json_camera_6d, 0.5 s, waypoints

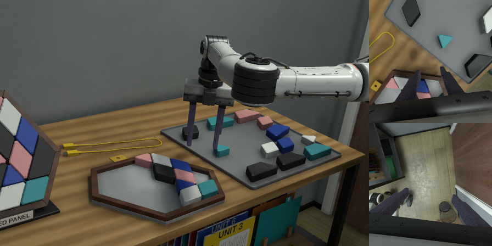R 909 -190 1879, -11 91 40, 92 -5 39, 128. L 48 50 1457, -11 91 39, 99 12 1, 58. Base. Camera 692, 11 -91 -39
{"right": {"position": [0.909, -0.190, 1.879], "rotation": [-0.373, -0.407, 0.834, 0.921, -0.054, 0.386], "gripper": 0.128}, "left": {"position": [0.048, 0.050, 1.457], "rotation": [0.037, -0.391, 0.920, 0.993, 0.116, 0.009], "gripper": 0.058}, "base": [0.000, 0.000, 0.000]}

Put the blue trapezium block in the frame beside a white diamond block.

{"right": {"position": [0.909, -0.190, 1.880], "rotation": [-0.373, -0.407, 0.834, 0.921, -0.053, 0.386], "gripper": 0.128}, "left": {"position": [0.182, 0.010, 1.588], "rotation": [0.311, -0.341, 0.887, 0.944, 0.218, -0.247], "gripper": 0.058}, "base": [0.000, 0.000, 0.000]}
